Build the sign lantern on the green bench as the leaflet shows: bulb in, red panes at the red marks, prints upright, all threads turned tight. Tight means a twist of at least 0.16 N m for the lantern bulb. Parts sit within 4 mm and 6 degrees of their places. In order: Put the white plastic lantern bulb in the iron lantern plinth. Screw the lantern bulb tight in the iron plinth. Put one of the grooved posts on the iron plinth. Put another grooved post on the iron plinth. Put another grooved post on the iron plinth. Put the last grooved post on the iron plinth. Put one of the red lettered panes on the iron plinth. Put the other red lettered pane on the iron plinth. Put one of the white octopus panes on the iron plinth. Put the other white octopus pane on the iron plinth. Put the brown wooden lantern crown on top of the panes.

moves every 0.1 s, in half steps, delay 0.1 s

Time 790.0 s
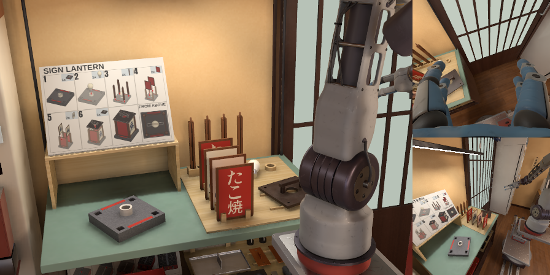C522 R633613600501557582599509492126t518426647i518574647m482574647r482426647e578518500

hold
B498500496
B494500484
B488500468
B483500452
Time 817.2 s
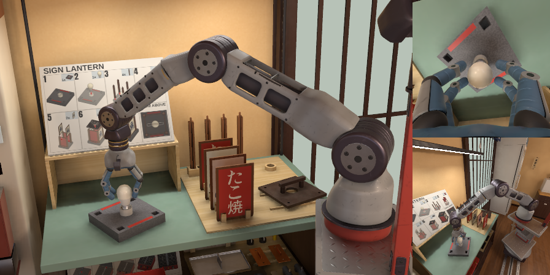C522 R427686598500600500400500490052t518466646i518534646m482534647r482466646e500575562

R500500500500392500500
R500500500500392500500
R500500500500392500500
R500500500500392500500
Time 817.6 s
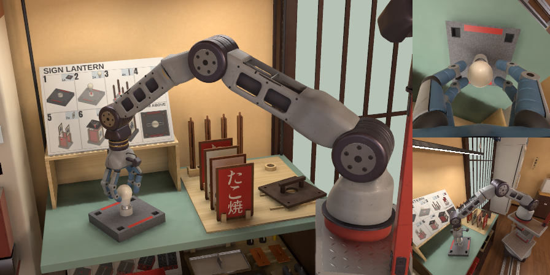C522 R427686598500600500435500424052t518466646i518534646m482534647r482466646e500575562

R500500500500392500500
R500500500500392500500
R500500500500398500500
R500500500500424500500
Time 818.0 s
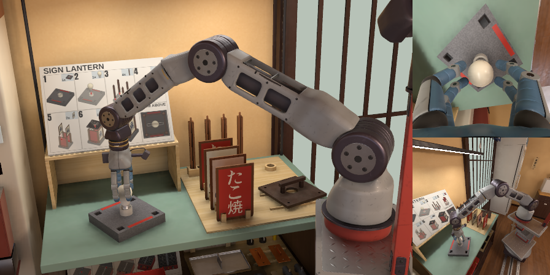C522 R427686598500600500516500401052t518466646i518534646m482534647r482466646e500575562

R500500500500454500500
R500500500500480500500
R500500500500492500500
hold
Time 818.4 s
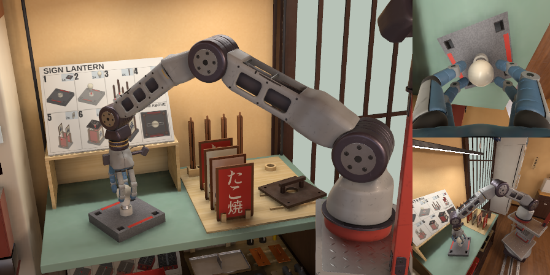C522 R427686598500600500545500410052t518466646i518534646m482534647r482466646e500575562

hold
R503500501t500501500i500499500m500498500r500502500
R503500501500502500500t500504500i500495500m500495500r500505500
hold
Rt500504500m500495500r500505500
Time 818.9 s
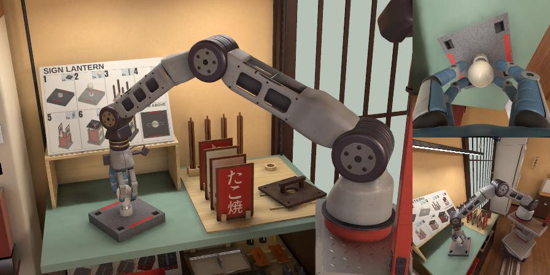C522 R427686598500600500545500411049t518468646i518533646m482532647r482468646e500575562

Rt500504500i500496500m500495500r500505500
Ri500496500m500495500r500505500
Rt500504500i500496500m500495500r500505500
R500500500500508500500t500504500i500496500m500495500r500505500
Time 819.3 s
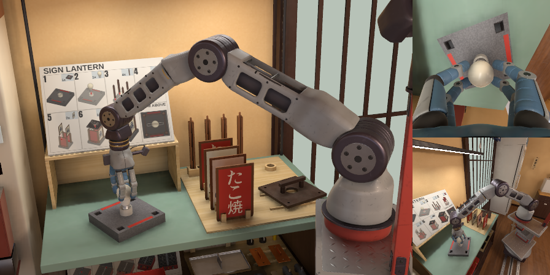C522 R427686598500600500545500410040t518472646i518528646m482527647r482473646e500575562

R500500500500546500500t500501500i500496500m500495500r500499500
R500500500500588500500i500499500m500498499r500502499
R500500500500612500500t500504499i500494499m500493498r500507498
R501500502500616500500t500508498i500490497m500489496r500513496
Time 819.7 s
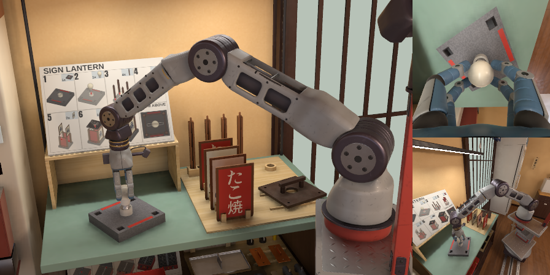C522 R427686598500600500515500401036t518473646i518525647m482524647r482474647e500575562

R501500502500616500500t500510497i500488496m500486495r500515496
R502500499500616500500m500487496
R502498499500618500500t500508498m500487496
R502498499500618500500
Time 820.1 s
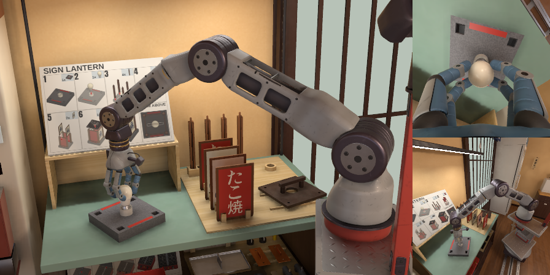C522 R427686599500600500437500422032t518475646i518524646m482523646r482477646e500575562

R502498499499618498500
R502498499500616500500i500488497
R501498497500616500500
R501498497500616500500
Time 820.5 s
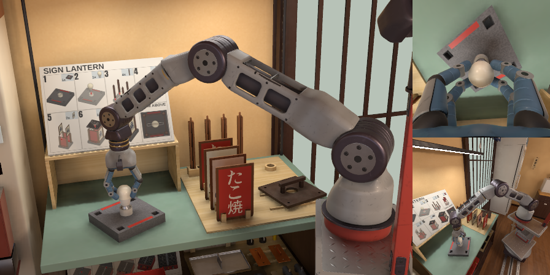C522 R427686599501600500401501484032t518476646i518524646m482523646r482477646e500575562

R499498498500618500500
R499498498500618500500
R499498498500616500500
R499498498500616500500
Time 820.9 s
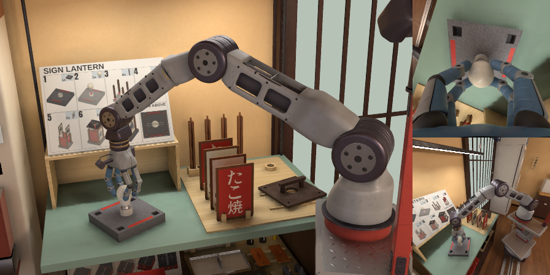C522 R428686599500600500429500570032t518476646i518524646m482523646r482477646e500576562

R499498498500616500500
R499498498500618500500
R499498498500618500500
R499498498500618500500
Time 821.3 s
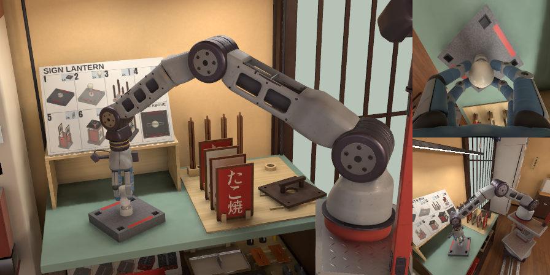C522 R428687599500600500504500600032t518476646i518524646m482523646r482477646e500576562

R499498498502616499500
R499498498502616499500
R500498500500616500500
R500498500500618500500
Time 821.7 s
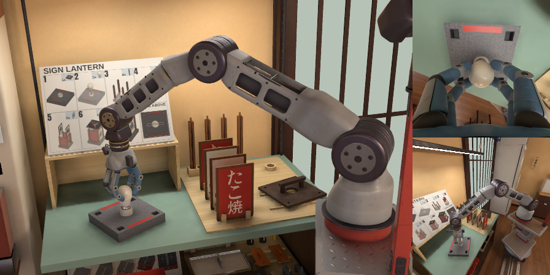C522 R428687598501600500576499565032t519476646i518524646m482523646r482477646e500576562

R500498500500618500500
R500498500500610500500
R500498500500570500500
R500498500500528500500
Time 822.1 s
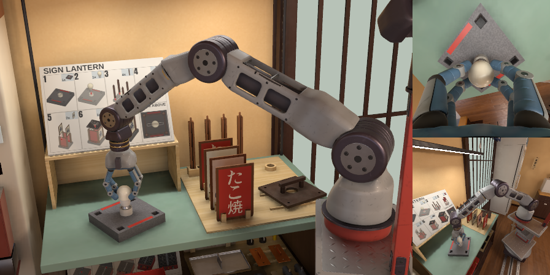C522 R427687598500600500599500488032t519476646i518524646m482523646r482477646e500575562

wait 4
R500496500
hold
hold
Rt500504499i500494498m500493498r500506498
Rt500499500i500499500m500499500r500501500
Ri500501500m500501500r500499500
hold
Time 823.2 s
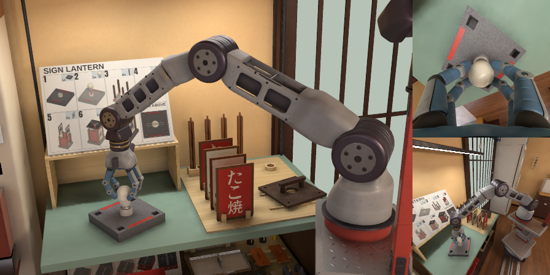C522 R427687598500600500597500476033t519475646i518524646m482523647r482477646e500575562

Rt500499500i500501500m500501500r500499500
hold
Rt500495500i500505500m500505500r500495500
R501500502500492500500i500505499m500507499r500493499
R501500502500454500500i500504500r500494500
R500500500500414500500t500499500m500502500r500498500
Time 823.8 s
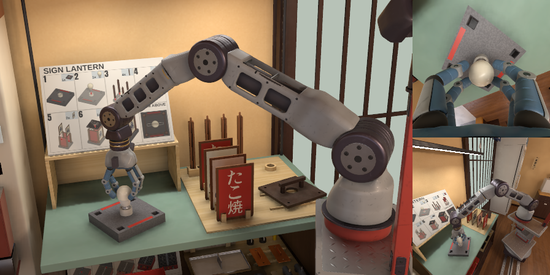C522 R427686598500600500597500477042t519471646i518528647m482527647r482473647e500575562

R500500500500392500500
R500500500500386500500
R502500499500384500500
R502500499500384500500
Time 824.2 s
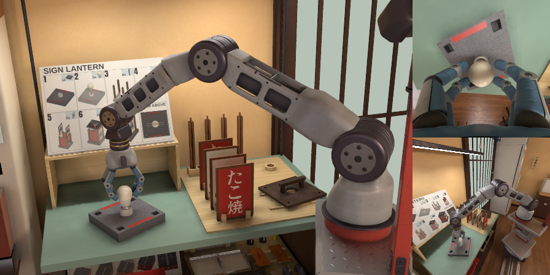C522 R427686599500600500593500536047t519469646i518531647m482531647r482469646e500575562

R500500500500386500500
R500500500500386500500
R500500500500386500500
R500500500498386501500
